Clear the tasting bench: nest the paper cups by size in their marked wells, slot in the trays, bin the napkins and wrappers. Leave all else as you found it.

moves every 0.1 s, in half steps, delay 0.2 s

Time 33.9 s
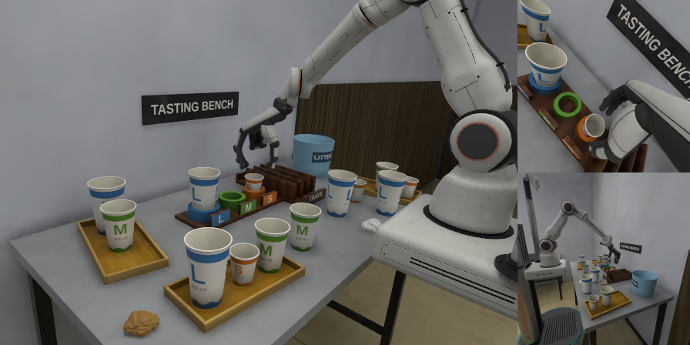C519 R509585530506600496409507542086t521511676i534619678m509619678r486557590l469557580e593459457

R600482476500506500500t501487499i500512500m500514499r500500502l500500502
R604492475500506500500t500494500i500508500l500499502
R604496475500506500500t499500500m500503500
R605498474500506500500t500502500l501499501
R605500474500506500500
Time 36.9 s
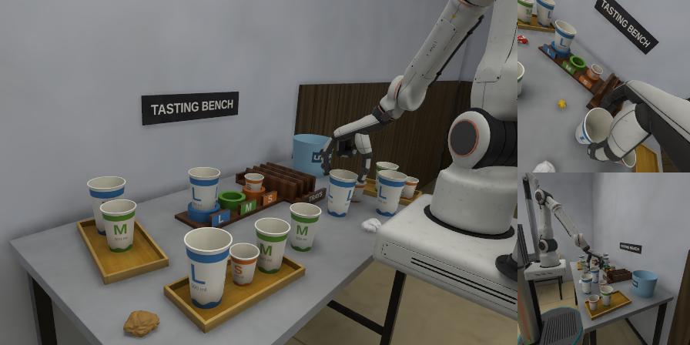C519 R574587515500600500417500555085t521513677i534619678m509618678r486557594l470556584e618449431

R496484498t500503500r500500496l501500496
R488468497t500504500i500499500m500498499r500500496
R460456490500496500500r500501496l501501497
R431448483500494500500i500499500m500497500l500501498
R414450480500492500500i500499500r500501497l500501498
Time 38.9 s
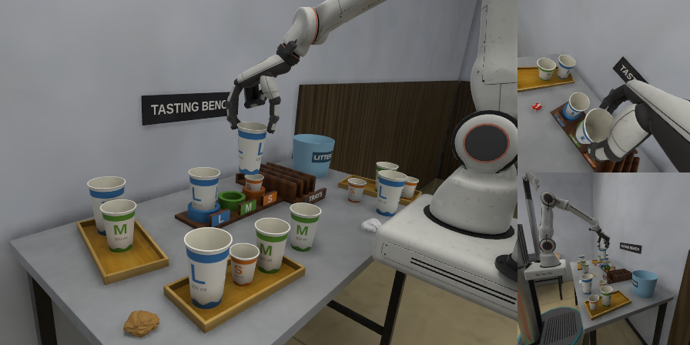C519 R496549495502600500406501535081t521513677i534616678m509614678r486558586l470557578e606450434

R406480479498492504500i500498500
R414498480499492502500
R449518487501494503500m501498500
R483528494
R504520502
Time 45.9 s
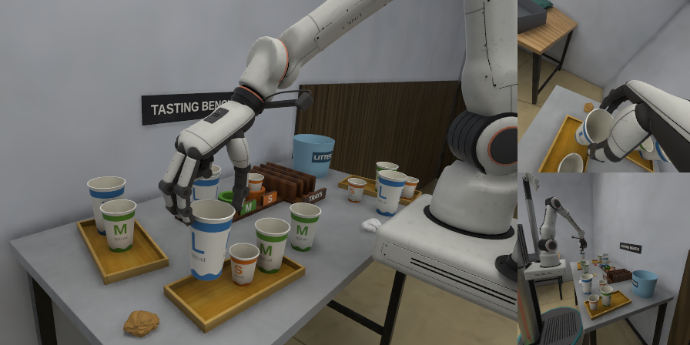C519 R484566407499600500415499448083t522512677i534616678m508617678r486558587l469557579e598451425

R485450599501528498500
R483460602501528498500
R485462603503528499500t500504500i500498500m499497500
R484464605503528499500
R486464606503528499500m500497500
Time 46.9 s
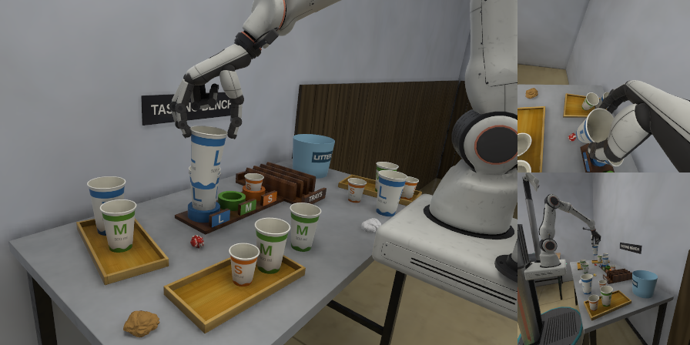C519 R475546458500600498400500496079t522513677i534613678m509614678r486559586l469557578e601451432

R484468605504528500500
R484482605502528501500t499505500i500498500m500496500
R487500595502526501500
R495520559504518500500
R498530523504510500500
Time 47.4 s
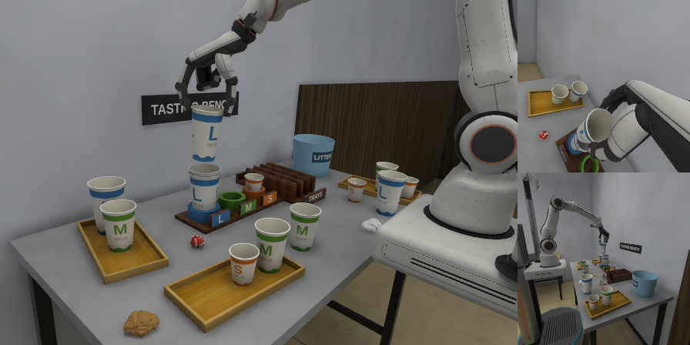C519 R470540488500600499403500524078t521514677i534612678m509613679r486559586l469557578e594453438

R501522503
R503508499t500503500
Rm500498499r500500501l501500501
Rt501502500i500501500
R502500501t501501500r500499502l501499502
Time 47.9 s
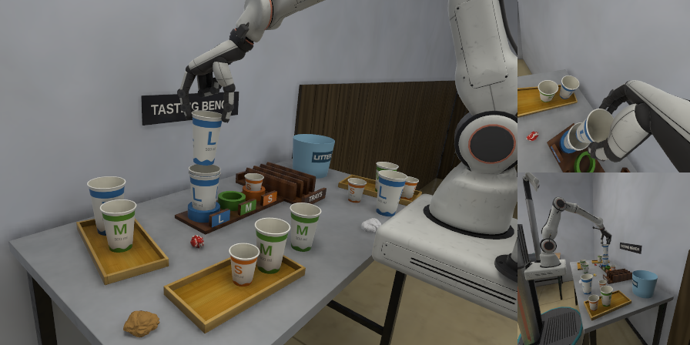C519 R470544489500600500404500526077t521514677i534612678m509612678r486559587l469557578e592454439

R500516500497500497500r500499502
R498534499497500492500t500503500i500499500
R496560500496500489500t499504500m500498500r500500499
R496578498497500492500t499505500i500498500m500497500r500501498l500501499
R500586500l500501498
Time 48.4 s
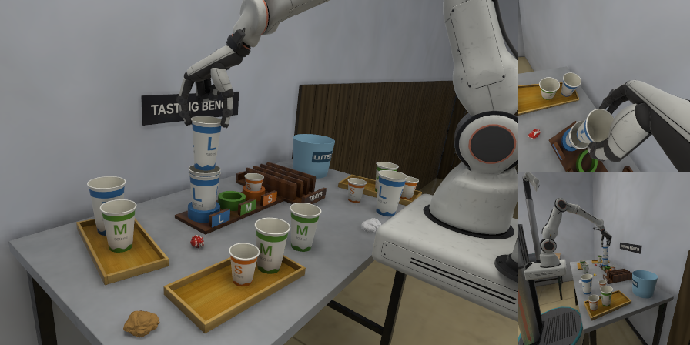C519 R469552489506600498404506526077t522514677i534612678m509612678r486558589l470556580e587456441

R503586499500500500500t500503500i500499500
R504572500t500502500l501500500
R504556500r500500501l501500501
R504540500r500499502l500499502
R504526500t500501500r500499502
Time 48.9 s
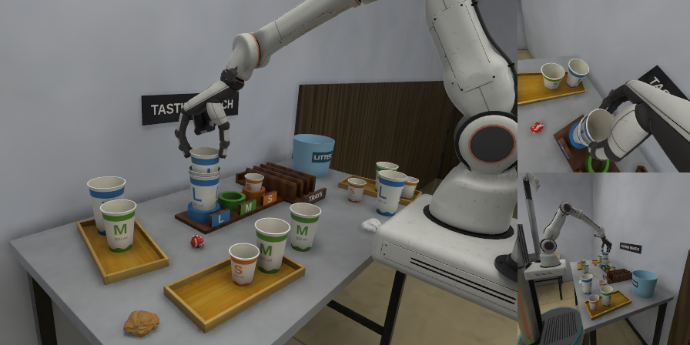C519 R469573489508600497404508526076t521514677i534612678m509612678r486558587l470557579e580460445

R504512500r500500502l500500502
Ri500501500m500498500
Rr500500502
Rl501500501
Rt500501500m500499500
R502500501r500500499l500499500
R502502501t500499500m500501500l499500499
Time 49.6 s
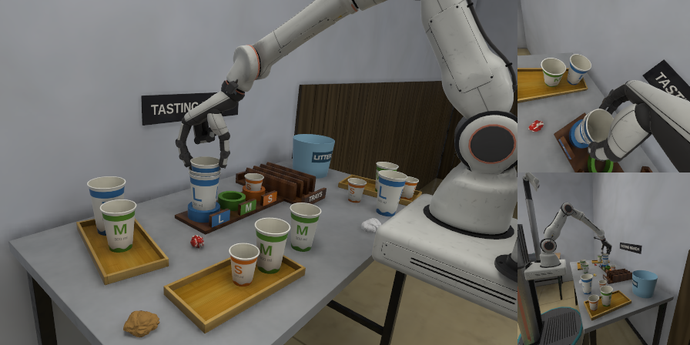C519 R469577489507600497404508526077t521513677i534612678m509612678r486558591l470556582e579461445

R503500499t500498500i500501500
R503494499t500498500i500502500m500502500
R503478499t500497500i500503500m500503500
R504464495t500495500i500508500m500508500r500500501l501500501
R515452472500502500500t500490500i500513500m500514500r500500502l501500502
R528452445499506502500t500486500i500517500m500517500r500500503
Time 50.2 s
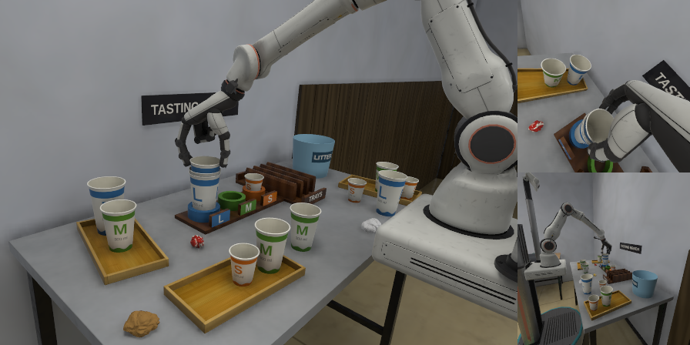C519 R469574488507600497404508526083t521510677i534615678m509615678r486558590l469556581e580460445

R537468420501506503500t500491500l501500502
R543492407502506501500t500498500
R545508404502504501500l500499501
R546514406500504500500
R546516405500506500500
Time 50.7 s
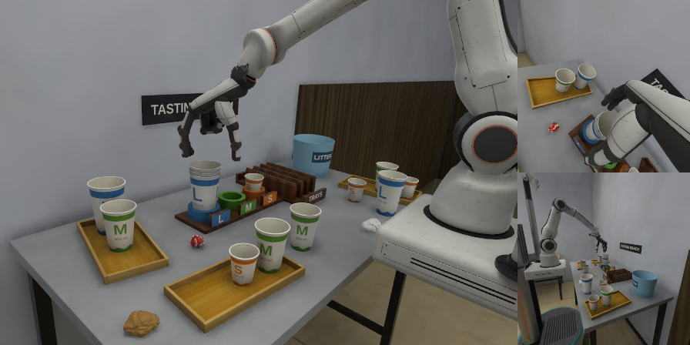C519 R478567470505600498405505531114t521498677i534633678m509633678r486558593l470556584e594452433

R545516404500506500500
R545516404499504502500
R545518402499506502500
R545518404
R545522404498506499500
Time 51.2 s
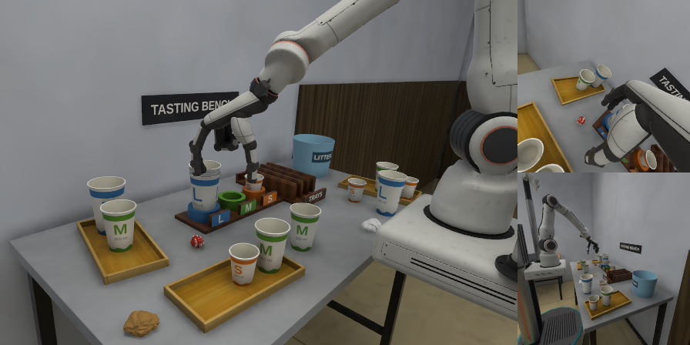C519 R489572444502600499407502536113t521499677i534634678m509633678r486558593l469555585e607449426

R544532410498506499500
R541544416500506500500
R533564434500506500500
R523576455497504501500
R512568479497502501500
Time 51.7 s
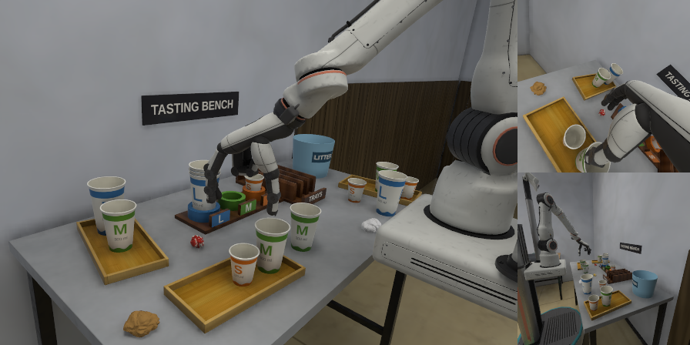C519 R500581420500600501409500541113t521499677i534634678m509633678r486558593l469555585e608449423

R505546494
R502522501498502499500
hold
hold
hold
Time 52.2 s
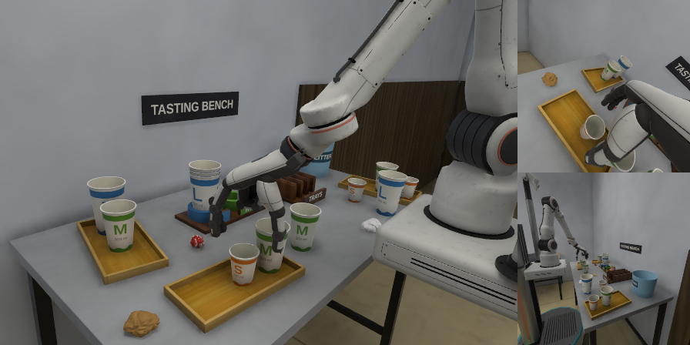C519 R502594416500600500410500543113t521499677i534634678m509633678r486558593l469555585e599451420

hold
R501500503
R500500504
hold
hold
hold
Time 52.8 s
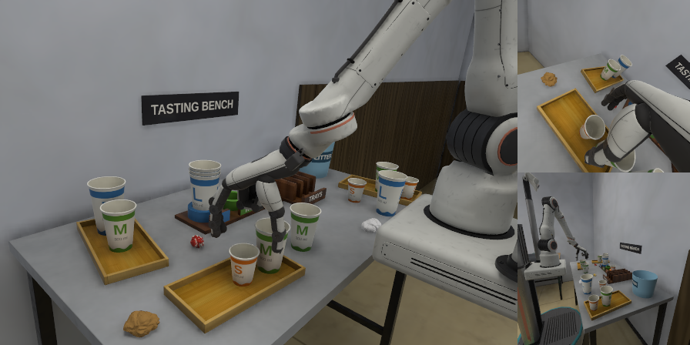C519 R502594416500600500410500543113t521499677i534634678m509633678r486558593l469555585e599451420

R502514496t500504500i500495500m500495500
R503532495t500510500i500489500m500489500
R502536496t500511500i500489500m500488500
R503528499t500510500i500489500m500488500
R502514501t500510500i500488500m500488500
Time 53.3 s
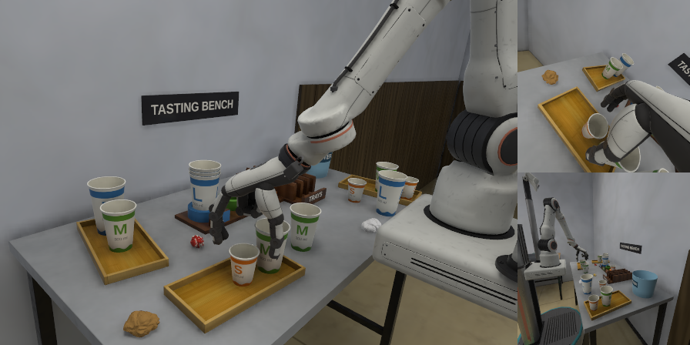C519 R502599415501600500410500543094t521508677i534623678m509623678r486558593l469555585e594452419

Rt500509500i500488500m500488500
Rt500509500i500488500m500487500
Rt500509500i500495500m500494500
Rt500510500i500495500m500495500
R502496501t500500499m500497499
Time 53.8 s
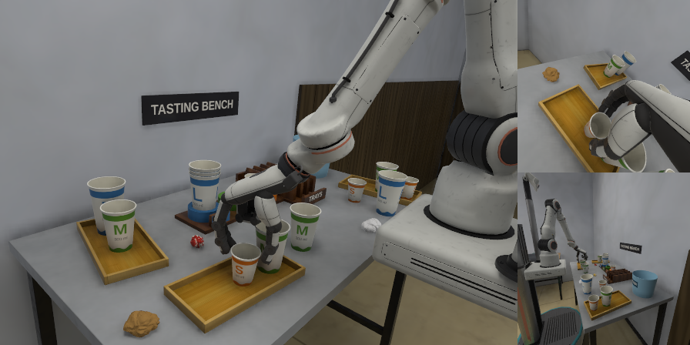C519 R502601415500600500410500543062t521522677i534606678m509605678r486558593l469555585e592453419

R502482501t500500499i500496500m500495499r499500497l501501497
R502462501r499500496l501501496
R502432501t500504500i500497500r500500496
R500406500m500498500r500501496l500501497
R500394500500502500500i500497499l500501497
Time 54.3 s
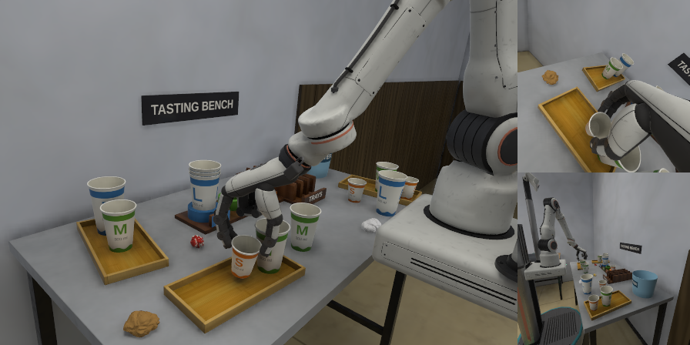C519 R502593415500600500410500544057t521523676i534602678m509601678r486557590l470556581e600451420

R499392502t500505500m500497500r500501498
R501392507
R501394516r500500499
R503408541499502497500
R504426568
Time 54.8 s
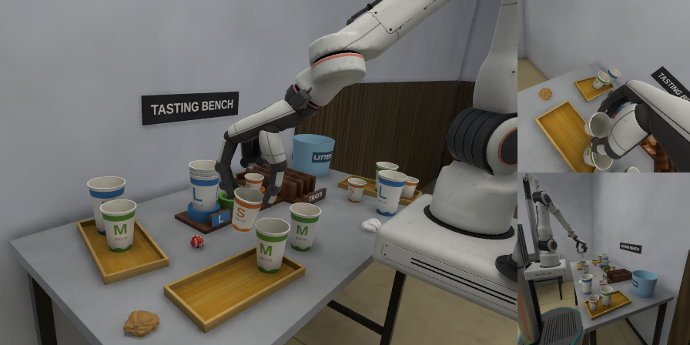C519 R502562418499600500411499545054t521525677i534601678m509600678r486558586l469557578e622448425

R504458592
R504486605500502500500
R505510608
R506518611
R506524611502504501500
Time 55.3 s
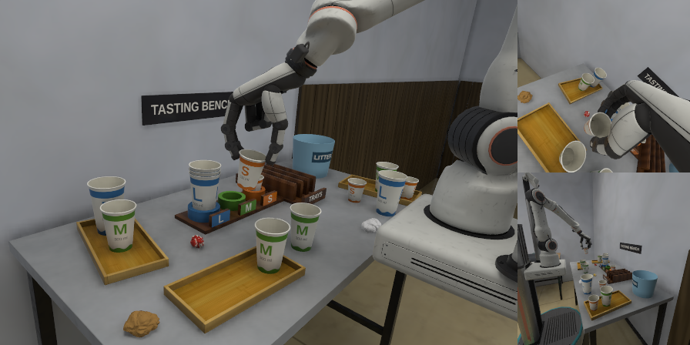C519 R503555440500600499411501546054t521525677i534601678m509600678r486558586l469557578e628449424

R506524611
R507522609
R508522607
R509524610504504500500t501505499i500497500m500497499
R508524612
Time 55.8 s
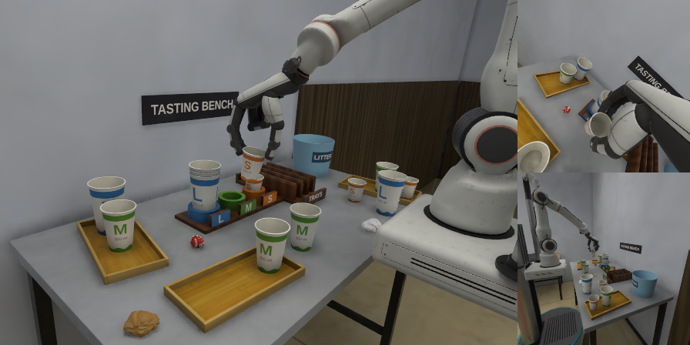C519 R504562469500600498412501547053t521525677i534600678m509600678r486558586l469557578e619448425

R507524609
R506522611502504501500
R506524611
R509524610t500503500
R509524608504502502500
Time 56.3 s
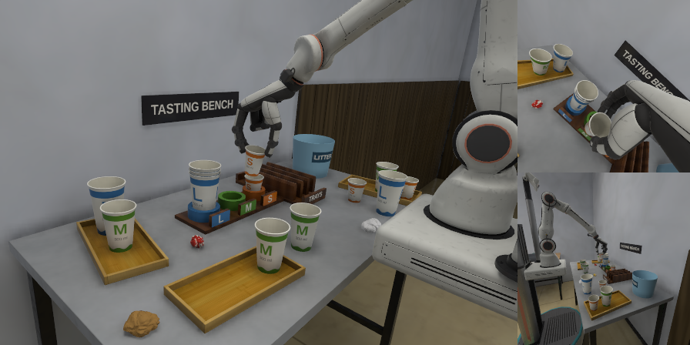C519 R504569501500600499413501549052t522526676i534600678m509599678r486558586l469557578e606450435

R508524607
R507528604502504501500
R505530593t500502500i500499500r500500501l501500501
R505528566r500500502l501499502
R503524537r500500502
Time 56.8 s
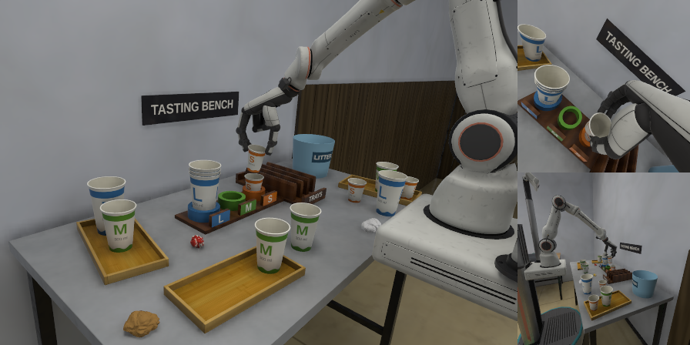C519 R505575526500600498413501550052t522525677i534599678m509599678r486558586l470557578e596456451

R502514514t500502500r500500502l500499502
Ri499500500r500500502l500500502
hold
Rt500501500m500499500r500499502
Rl501500501
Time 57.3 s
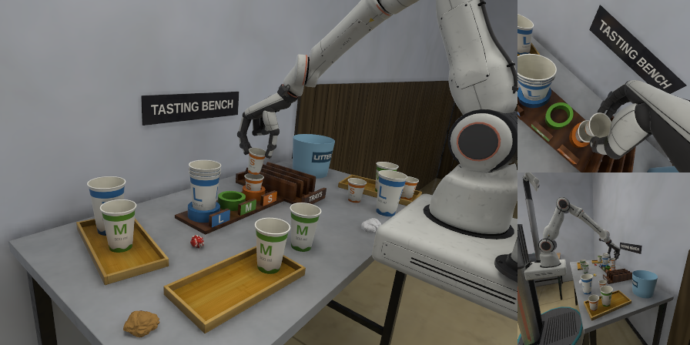C519 R506578531500600499414500550053t522525677i533599678m509599678r486558590l470556581e594457454

hold
hold
R503498497
Rl500500501
hold
Rr499500501
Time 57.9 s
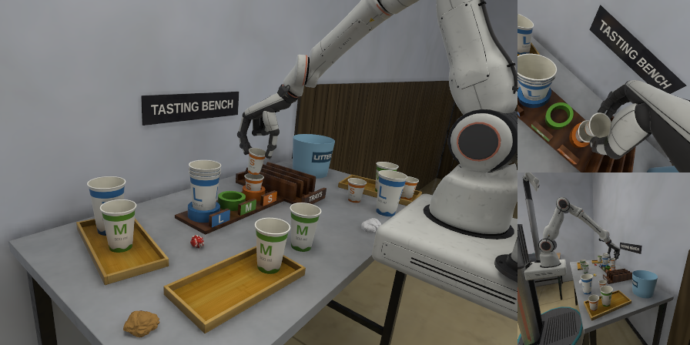C519 R506578531500600500414500551053t522525677i533599678m509599678r486557591l470556583e594457454

hold
R500504500499500497500
R497512501494500493500
R494524504488500488500
R490538507480500482500
R492550507482500483500
R498556504
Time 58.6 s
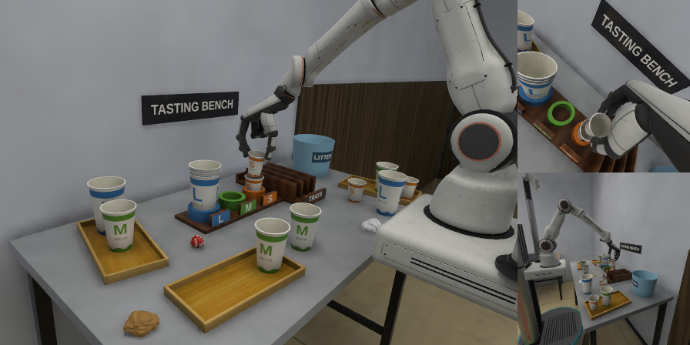C519 R505582531507600493414509550053t522524677i533599678m509599678r486557592l470556583e588462460

R501546498
R503532497502500501500
R503520499
hold
hold
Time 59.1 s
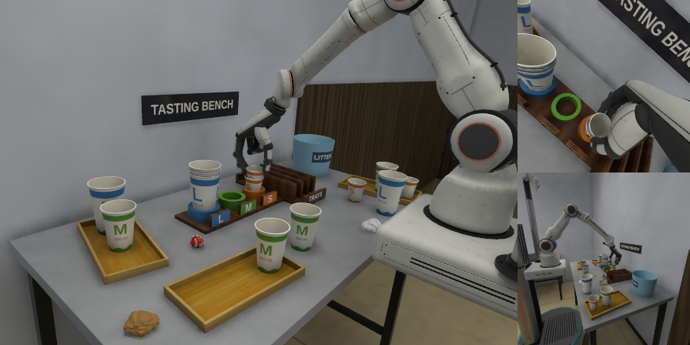C519 R504595532513598487415518549053t522524677i533599678m509598678r486557592l470556583e583467465

hold
R501500498
hold
R501500498
R501502498t500501500
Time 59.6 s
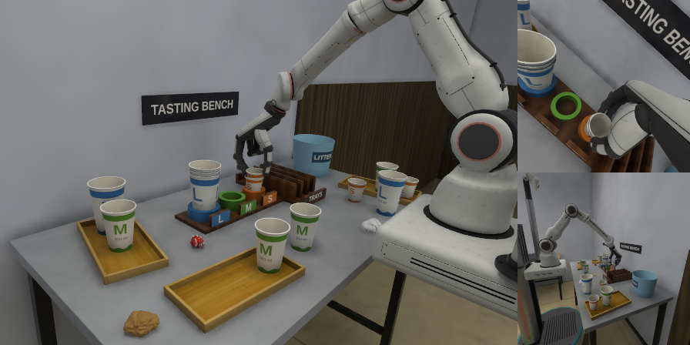C519 R504595532513598487415518549053t522524677i533599678m509598678r486557592l470556583e583467465

R503504499t500499500i500501500m500501500
R503500499t500498500i500502500m500502500
R503494499t500498500i500503500m500503500
R501480498t500497500i500503500m500504500
R505464498t500495500i500507500m500507500
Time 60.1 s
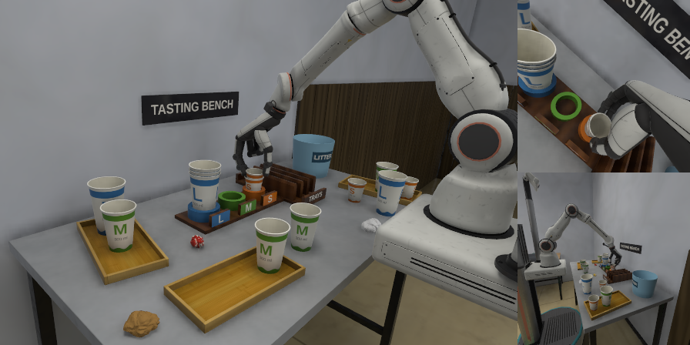C519 R504596532513598487415518549056t521523677i533601678m509599678r486557592l470556583e583467465

R529446498502504501500t500491500i500513500m500514500r500500501l500500501
R557440496503506503500t500488499i500516500m500518500
R583450492503508503500t500485499i500517500m500518500r500500501
R599470491502508501500t500484500i500517500m500517500l501499500
R608484491502508501500t500483500i500517500m500517500
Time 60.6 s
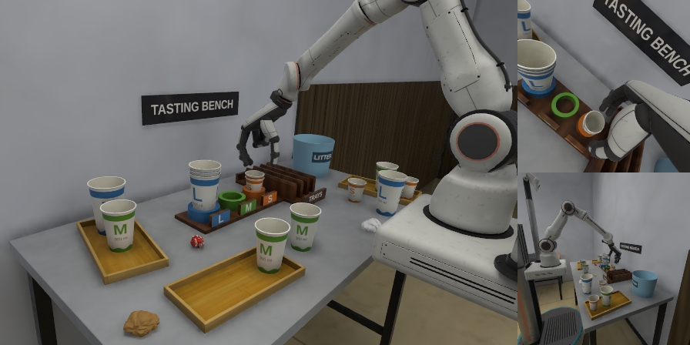C519 R512584531511599489416515552086t521511677i533618678m509618678r486557593l469556584e593459458

R606490490502508501500t500487500i500515500m500515500
R609494489504508502500
R609494489502508501500t500499500
R609496489502508501500
R606496490502508501500
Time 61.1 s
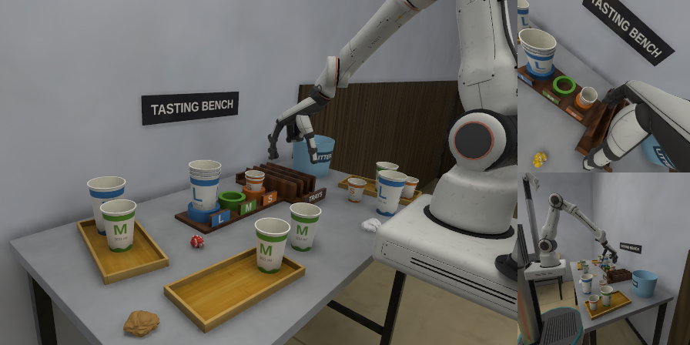C519 R540581529506599491420510559130t521490676i533642678m509641678r486557593l470555584e608452446

R608496491503508499500
R609496489503508499500
R609496489503508499500
R609496489502508501500
R610496491503508499500
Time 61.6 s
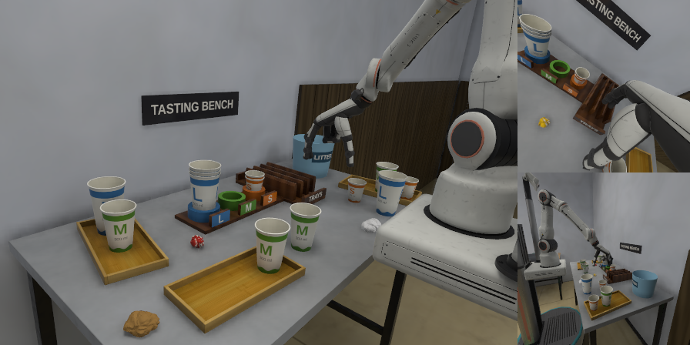C519 R569579526503600494425506566129t521491676i533642678m509641678r486557593l470555584e617449433

R608498491503508499500
R606498490503508499500
R606498490503508499500
R604500491501508498500
R597504490501506498500
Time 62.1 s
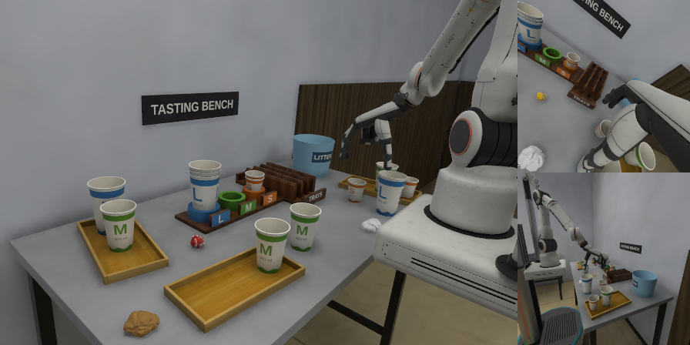C519 R597578524500600499430501572129t521491676i533642678m509641678r486557593l470555584e619448425

R571510493501504498500
R544512496
R518510499497502497500
R506504501
hold
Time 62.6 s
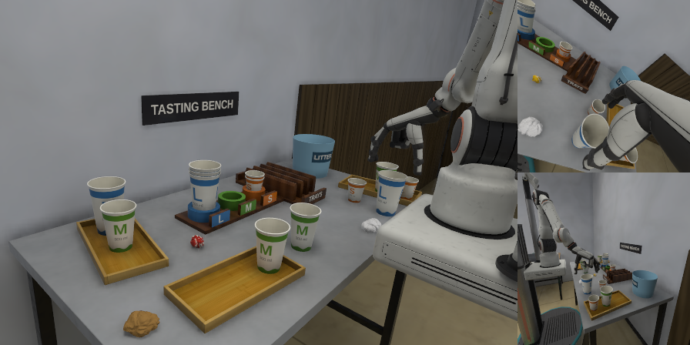C519 R616579522499600501433499575129t521491676i533642678m509641678r486557593l470555584e620448427

hold
hold
hold
hold
R499500502
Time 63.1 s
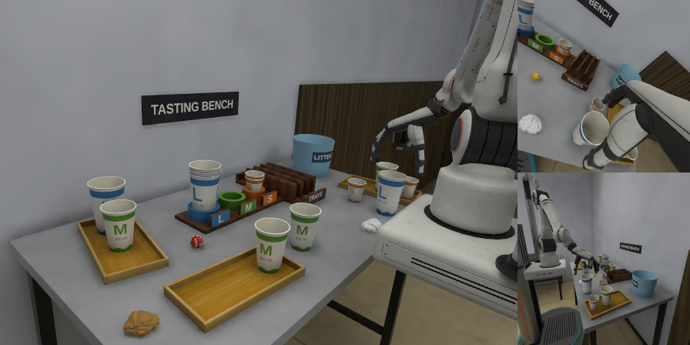C519 R617580522500600500434500575129t521491676i533642678m509641678r486557593l470555584e620448427

hold
R498500499
hold
hold
R501516498t500506500i500495500m500494500
R501534498t500512500i500490500m500489500
